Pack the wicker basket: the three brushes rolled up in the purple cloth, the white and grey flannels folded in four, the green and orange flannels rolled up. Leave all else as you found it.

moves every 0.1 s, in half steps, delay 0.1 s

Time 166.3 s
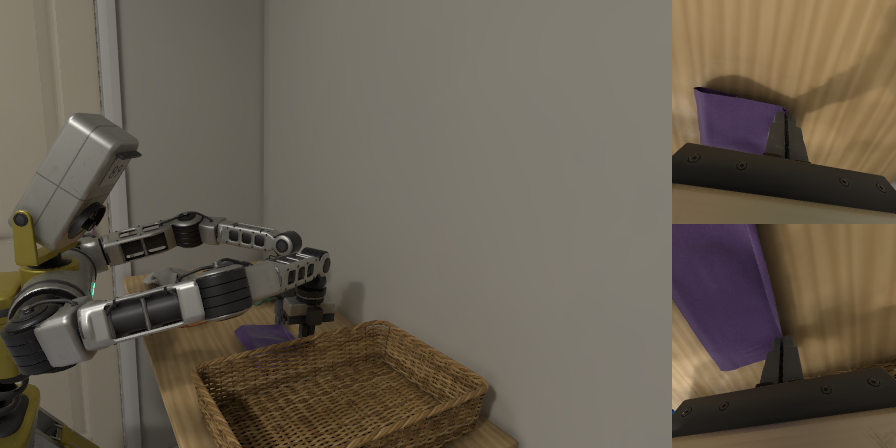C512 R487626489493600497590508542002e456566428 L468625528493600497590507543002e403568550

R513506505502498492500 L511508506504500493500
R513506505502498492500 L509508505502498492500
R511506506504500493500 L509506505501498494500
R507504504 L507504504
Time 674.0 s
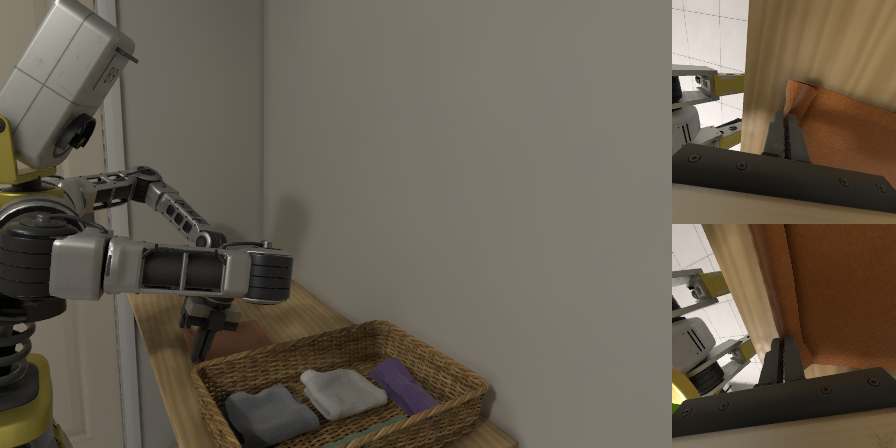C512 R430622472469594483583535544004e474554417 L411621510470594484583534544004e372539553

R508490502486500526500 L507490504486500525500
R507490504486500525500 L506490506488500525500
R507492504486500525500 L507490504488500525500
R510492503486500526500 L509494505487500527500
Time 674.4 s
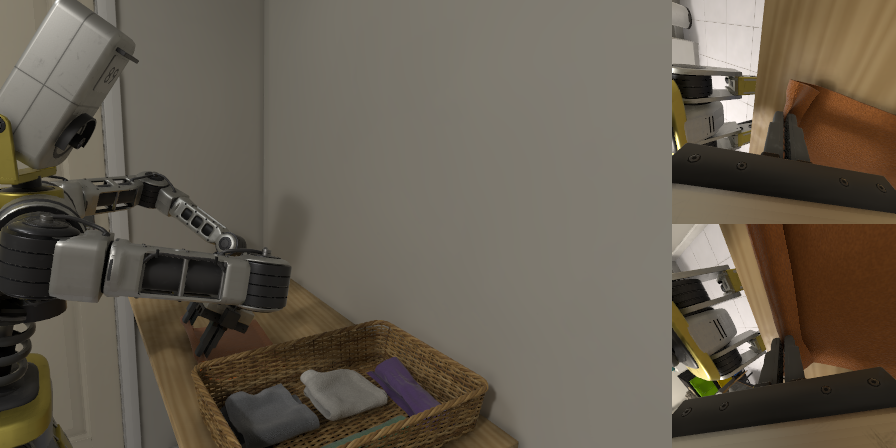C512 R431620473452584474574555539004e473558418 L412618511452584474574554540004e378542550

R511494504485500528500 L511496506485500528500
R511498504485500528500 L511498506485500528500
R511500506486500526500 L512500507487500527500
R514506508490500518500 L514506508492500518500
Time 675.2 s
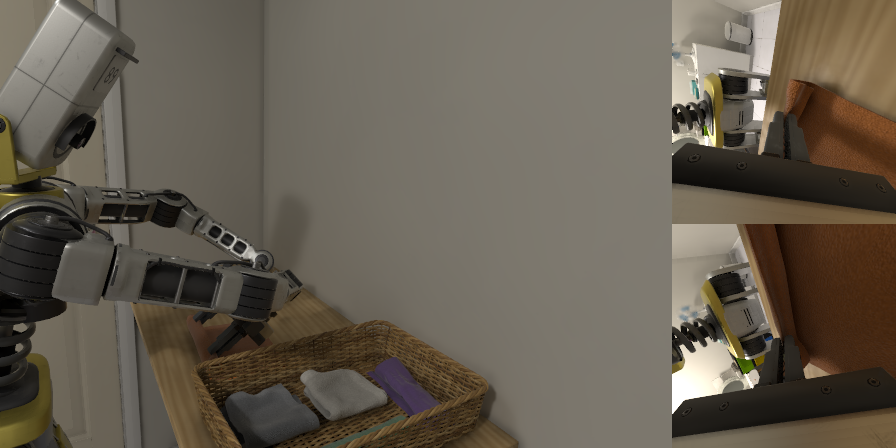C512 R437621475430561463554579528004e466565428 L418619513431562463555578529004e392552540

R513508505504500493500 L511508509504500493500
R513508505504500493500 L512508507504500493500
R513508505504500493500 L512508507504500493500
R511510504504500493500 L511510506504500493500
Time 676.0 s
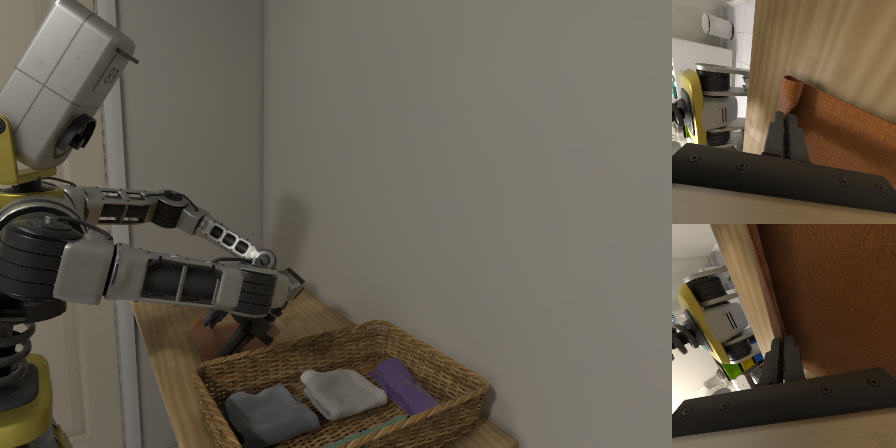C512 R442625478437570466562571533004e466564428 L423623516438571467562571534004e393552540

R510514503504500493500 L509512505504500493500
L505508503
hold
hold
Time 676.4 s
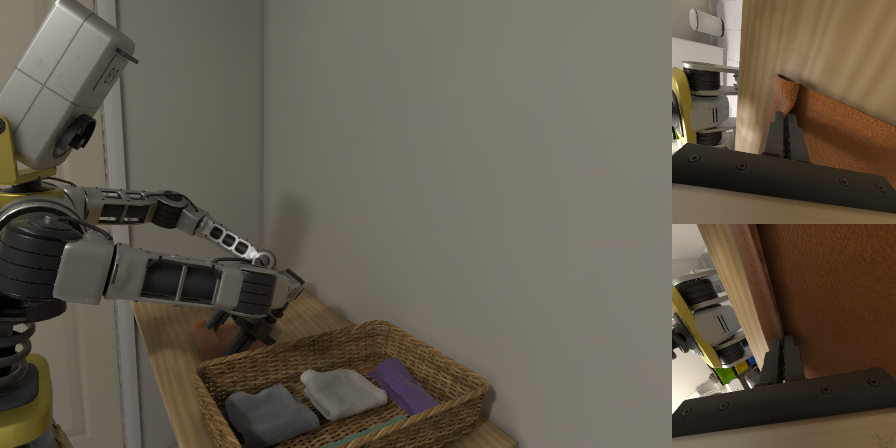C512 R443627479440573468565568534004e466564428 L424625516441574468565567535004e393553540

R500500500499500497514 L497498501500502500514
R496498500 L496496500
R496498500502498496500 L494494499
R495500502502498496500 L496496500501500498500
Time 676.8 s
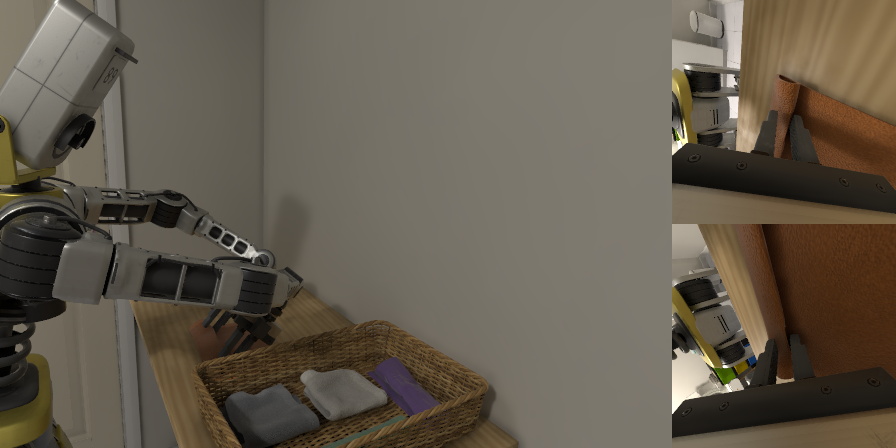C512 R443626479441574468566567534018e466564428 L424625516441574469565567535018e392552540

R500498504505500491500 L505496503505500491500
R510498508508500486500 L515496506509500484500
R518498510510500482500 L518498508508500482500
R518498510511500481506 L516498509508500482506
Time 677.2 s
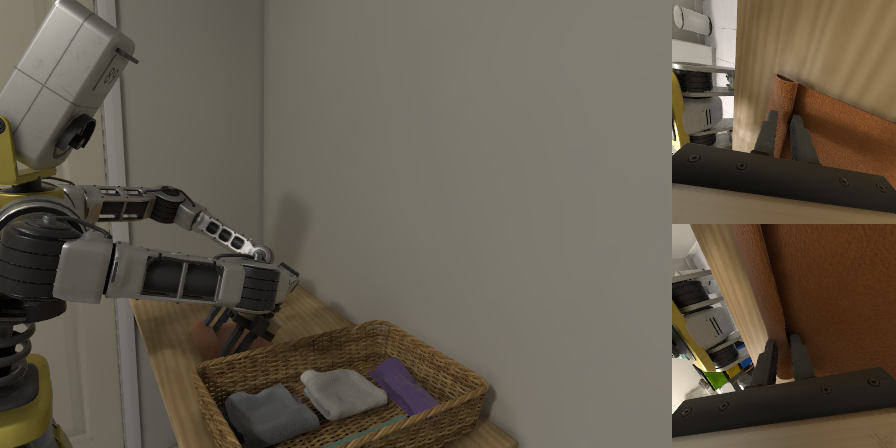C512 R444626480447580471570560537018e468562427 L425624517447580472570560537018e390550542

R509488505512500479500 L511488506511500481500e482466515
R504476502512500479500 L504478500513500477500
R500472500512500479500 L501472498513500477500
R498476499513500477510 L498476499510500478510
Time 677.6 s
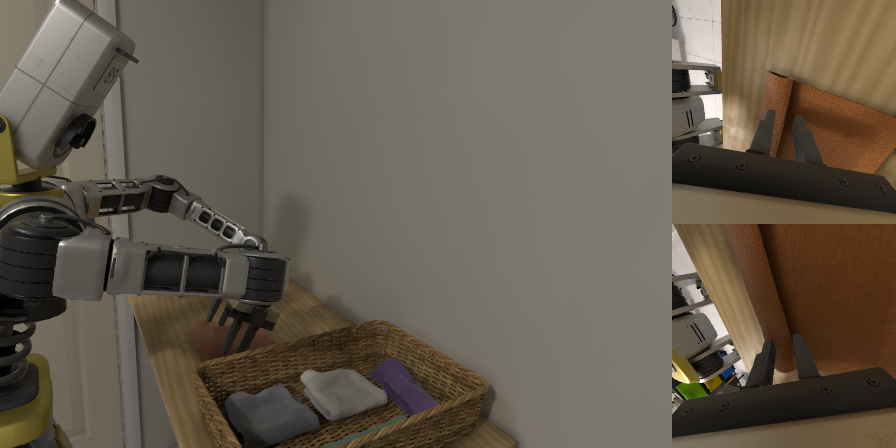C512 R446622481461589478579545542024e471557423 L427621518460589479579545542024e386543545

R493484496513500477500e513464484 L494486499511500476500
R487492495514500475500 L489494496514500475500
R485496494514500475500 L483498493514500474500
R483498493514500475500 L484500491514500474500
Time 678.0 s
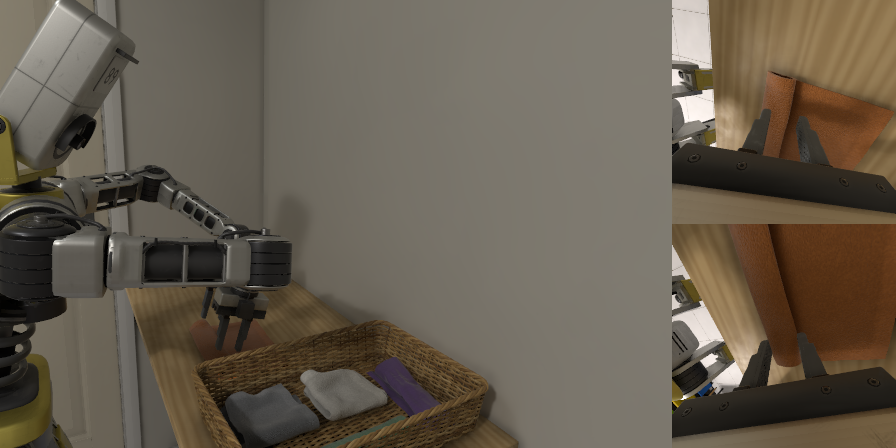C512 R444619480478597488585525546034e474549419 L425618517477597488585526545034e378538550

R483498493514500474500 L484502491514500475500
R485498494514500474500 L486502492514500475500e468484512
R486498492512500475500 L486500492512500475500e469482510
R484498491512500475500 L483500493512500475500
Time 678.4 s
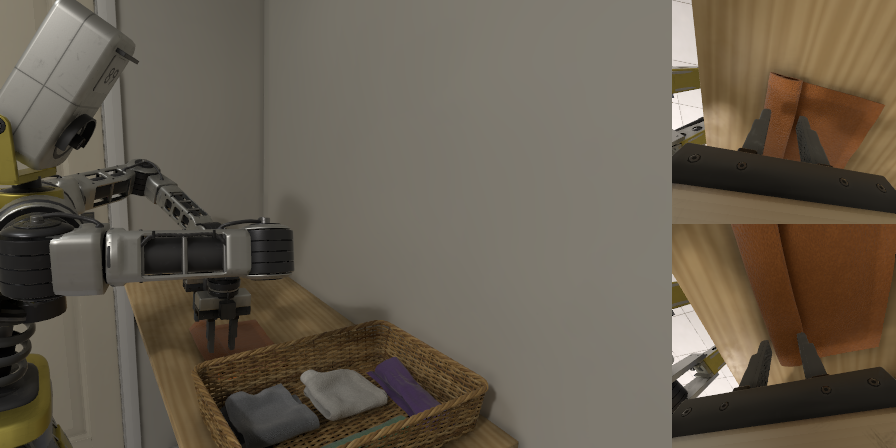C512 R441619478497600498588503547034e475545418 L422618515497600499588503547034e370534553

R483498493512500475500 L483500493514500475500
R485498494514500475500 L486500492514500475500
R491498495508500486500 L492500493509500484500
hold
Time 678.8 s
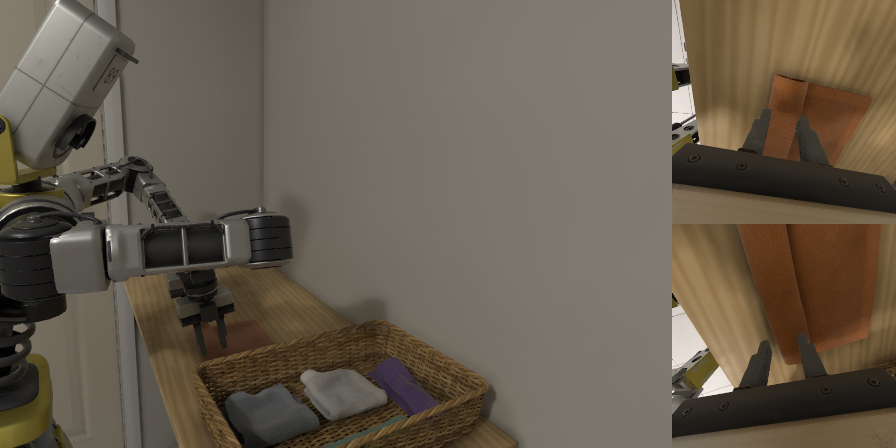C512 R437619477515599508587483547034e474541421 L419618514515599508587483546034e365533555

R502500501500500500500
hold
hold
R503512499 L498510499
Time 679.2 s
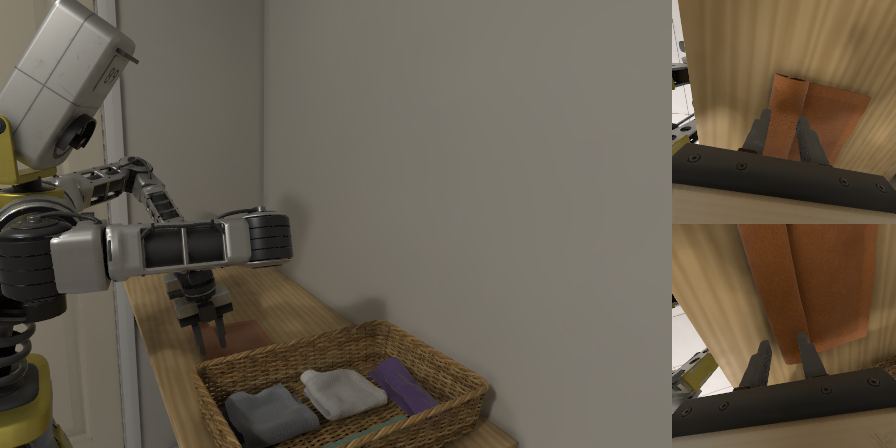C512 R438618477516598508587482547034e474541421 L419618514516598509587482546034e364533555

R504522500501500498500 L496522498
R504528502 L496526498499498497500
R502526501 L496526500
R502520501 L496522500
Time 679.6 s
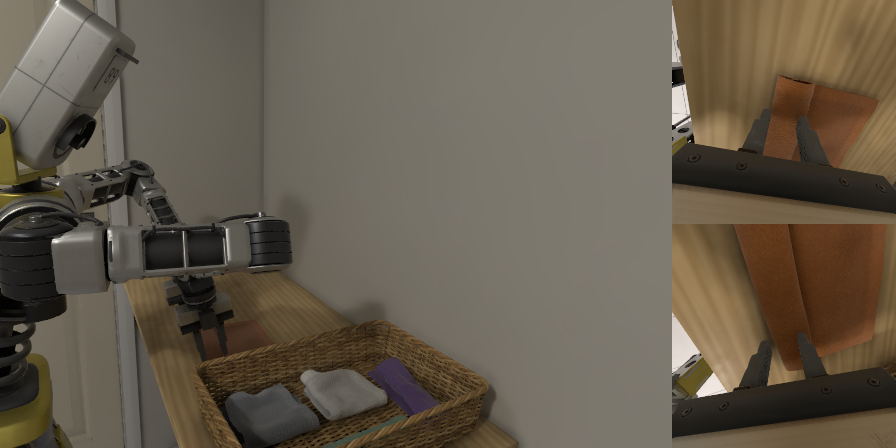C512 R438623477517598508587481546034e473543421 L418623513517598508586481547034e365535555

R502516501 L500516500
R500516500 L500514500
R500514500 L500514500
R500508500
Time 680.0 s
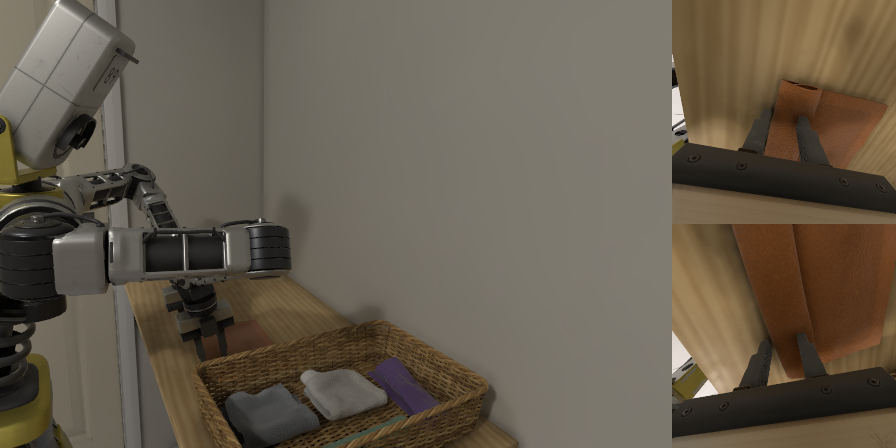C512 R438627477517598508587481546034e473546422 L418626513517598508586481547034e365538555

L500502500
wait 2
R500502500 L500502500
R500504500503500499500
R501504503 L500502500
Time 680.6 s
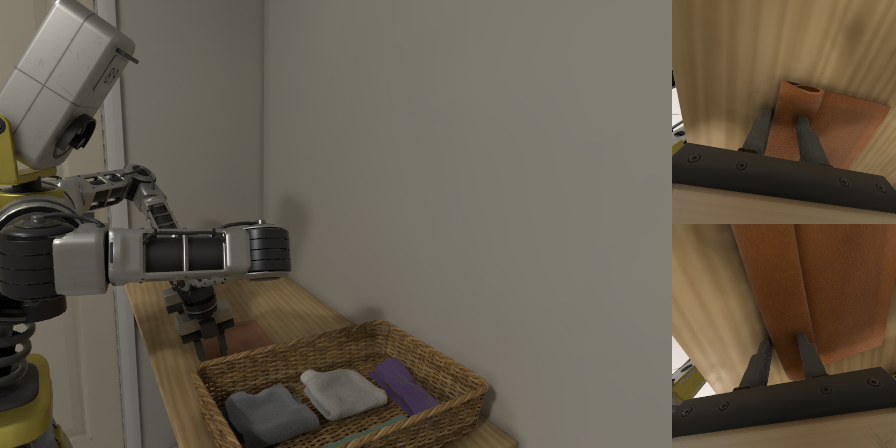C512 R438628477517598509587481546034e473546422 L418627513517598508586481547034e366538555

R502504501 L500502500
R500504500500500500493 L500502500502500501493
R498502499
R498500499499500502487 L499500497500500500487
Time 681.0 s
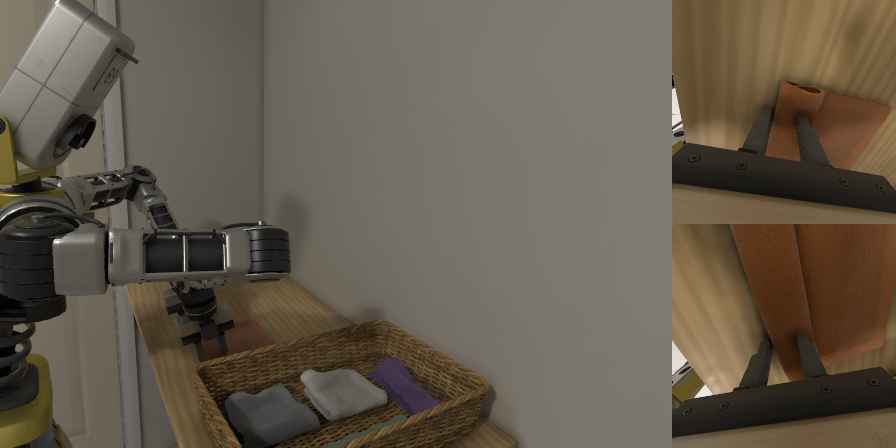C512 R439628477517598510586480546034e473547422 L418627513517598509586481547034e366539555

R496500498
R498502499500500500490 L496500498500502500481
R498504499500500500490
R498504499500500500496 L498498499500500500492
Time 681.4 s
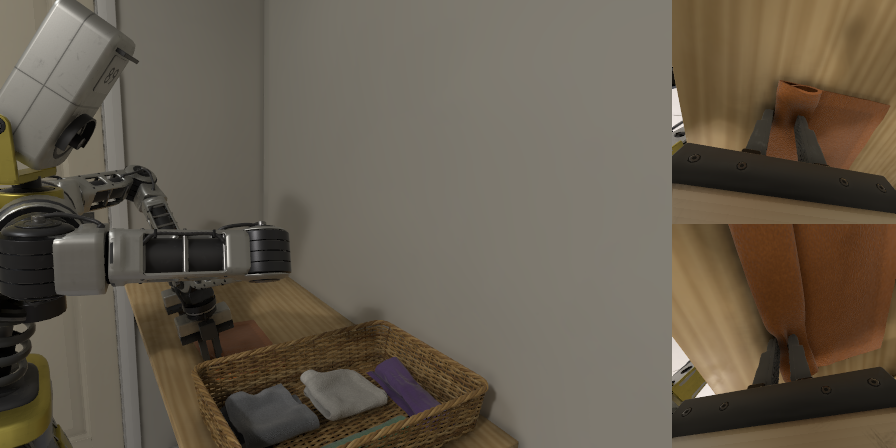C512 R438628477517598510587481546013e473547422 L417627513517598509587481546016e366539555

R496502498 L498500499
R496504498500500500494 L498504499500500500495
R498504499500500500494
hold
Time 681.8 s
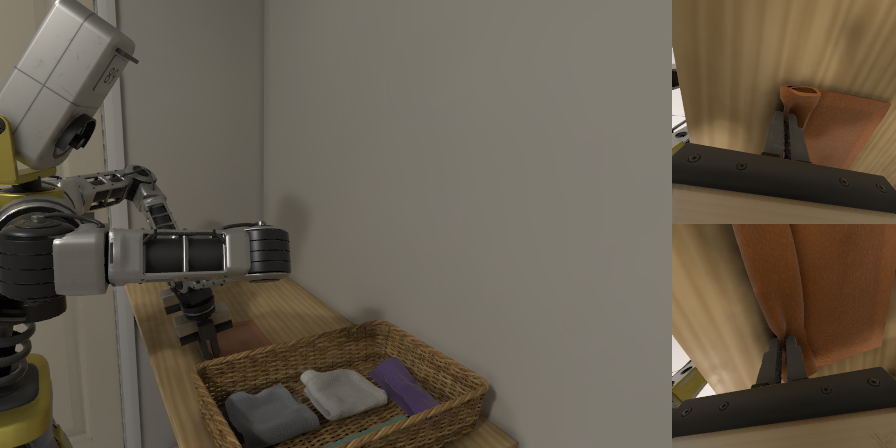C512 R438628477517598510587480546008e473547422 L417627513517598509587481546004e366539555

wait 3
L502504501
hold
L500502500
hold
hold
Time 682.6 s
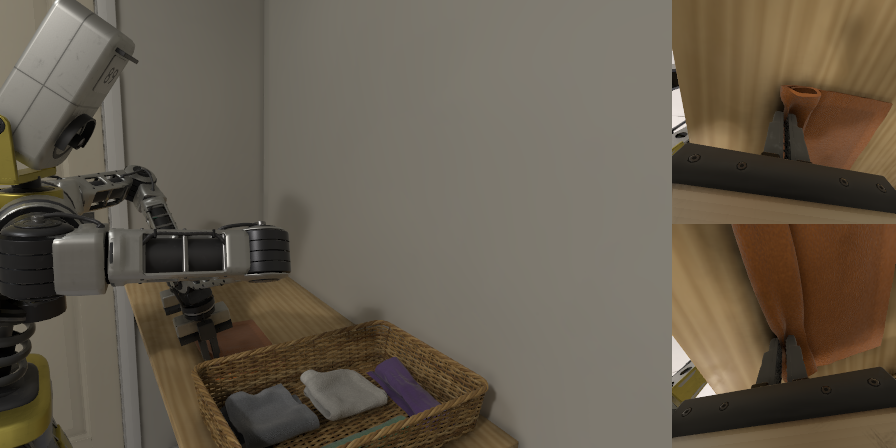C512 R438628477518598510587480546008e473547422 L417628513517598509587481546004e366539555

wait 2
R500504500496500503500 L501498503
R503498499493500508500 L504492505496500507500
R506492501492498514500 L508488507493500512500
R510488503491500516500 L511484506492498514500
R511486504491500516500 L509482505491498516500
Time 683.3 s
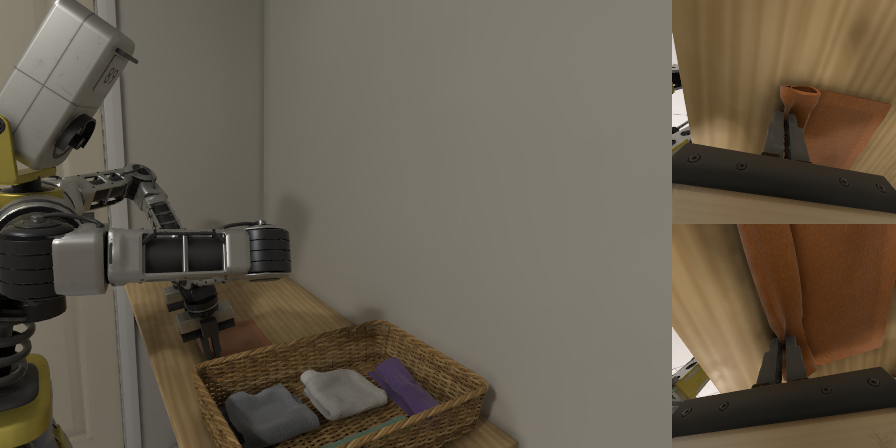C512 R438627477512599507587486547007e474546421 L418626513512599507587486546004e366537555

R510484503491500516500 L509482505491500516500
R509484505490500518500 L509484505491500516500
R511486506488500521500 L510486508489500519500
R512488507487500523500 L514488508487500523500
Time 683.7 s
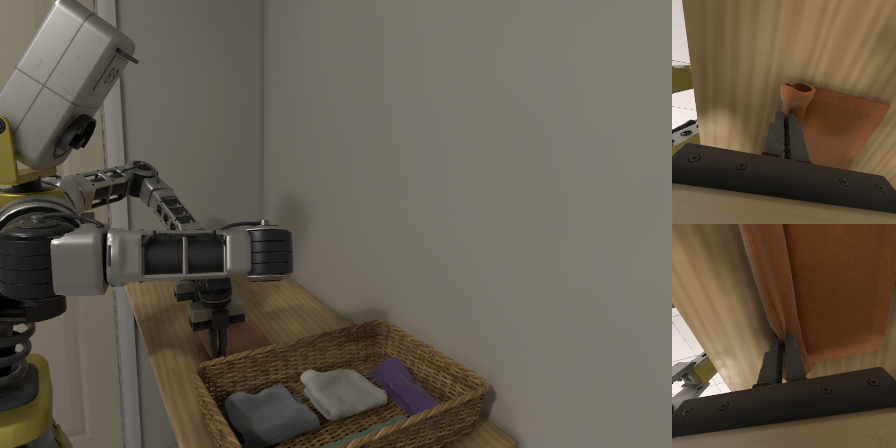C512 R440624478500600500588500547006e475546419 L420622514501600500588499547004e368535554

R515490506486500525500 L515490506487500527500
R515490506486500526500 L514490508487500527500
R514488508486500526500 L514490508486500526500e536504484
R512490507486500525500 L514490508486500525500
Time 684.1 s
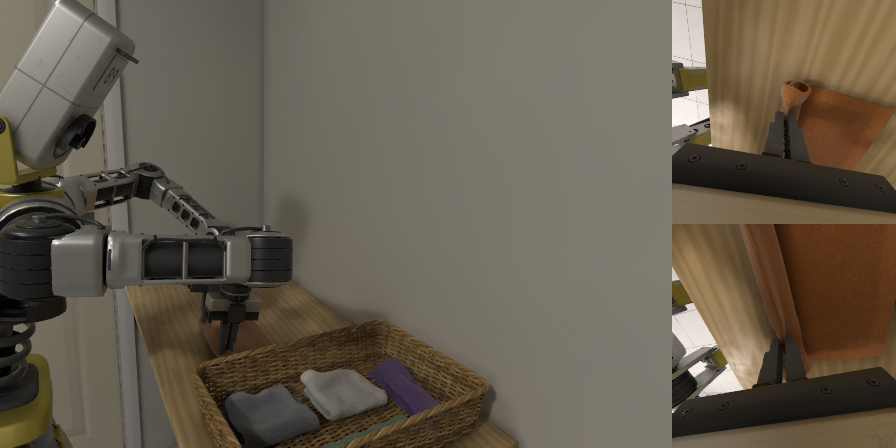C512 R443621479482598490586521546006e474548419 L423620516482598491586520547004e374536552

R515496506488500521500 L514496508490500522500
R515504506490500518500 L515502506490500518500
R514506508491500516500 L516506509491500516500
R516506509491500516500 L515508510493500517500
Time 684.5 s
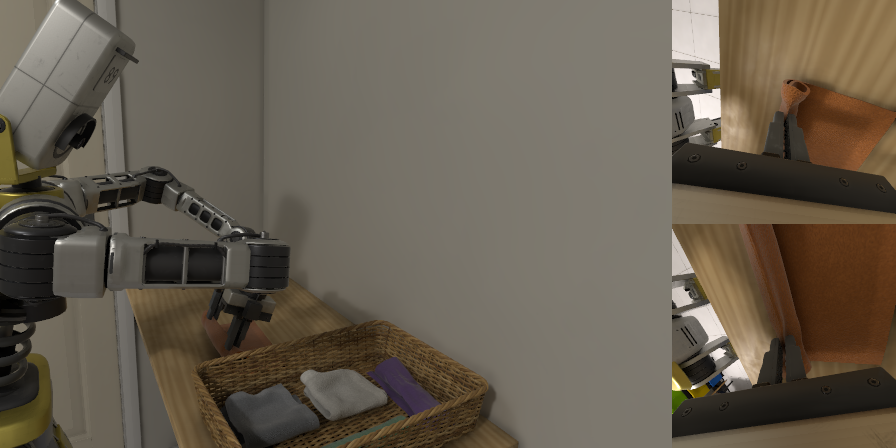C512 R446620481466592481581539544006e473552422 L426619517467592482581538544004e382539548

R515506506491500516500 L516506509493500517500
R515506506491500516500 L517506507491500516500
R512508507493500512500 L515510506493500512500
R512512507496500507500 L512512507496500507500
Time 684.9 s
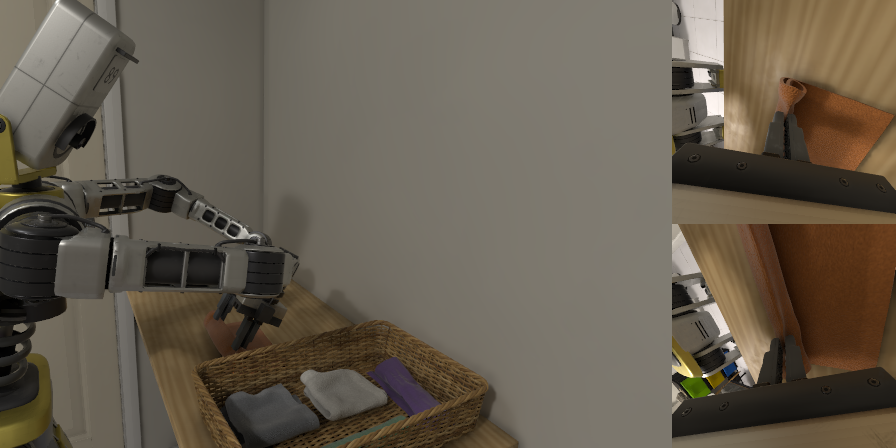C512 R450621482455586475576551541006e470555426 L430620519456586476576550541004e389544544

R513512505497500505500 L512512507497500505500
R513512505497500505500 L512514507497500505500
R512512507497500505500 L512514507497500505500
R511512506498500504500 L512512507497500505500
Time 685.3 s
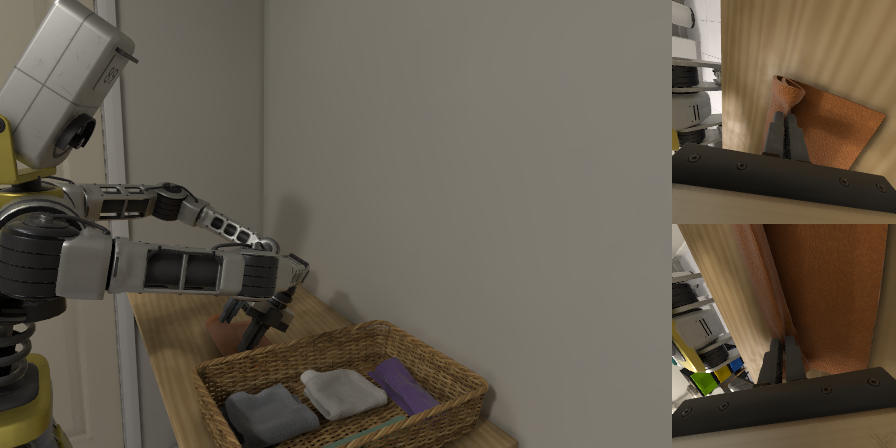C512 R452624484451583473573556539006e467558430 L432623521452583473573555540004e393548540

R507508504 L507508504
hold
R501502498498500499500
hold
